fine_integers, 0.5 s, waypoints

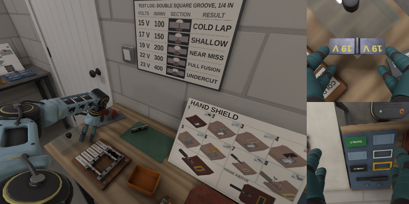R 275 -385 1116, 0 0 -100, 0 100 0, 112, tips 19 -66 131, 19 66 131, -19 66 131, -19 -66 131. L 327 666 865, -30 28 -91, 66 75 2, 86, tips 19 50 131, 19 -52 131, -19 -46 132, -19 44 132. Base. Head 40 33. Camera 120 59 1409, 64 54 -55, 64 -77 0
27546,-38490,111594,14,-31393,7,11170,1859,-6584,13116,1857,6569,13122,-1857,6569,13122,-1857,-6568,13122,32685,66624,86451,-9602,-25697,-2275,8622,1873,5030,13061,1857,-5212,13089,-1857,-4636,13190,-1857,4357,13163,0,0,0,6974,5759

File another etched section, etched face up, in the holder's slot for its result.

27495,-38595,111564,14,-31405,-11,11170,1859,-6583,13117,1857,6567,13123,-1857,6567,13123,-1857,-6567,13123,32147,66955,87851,-10217,-27173,-1226,7122,1873,4171,13108,1857,-3828,13213,-1857,-3992,13165,-1857,3676,13162,0,-31,4,6968,5761
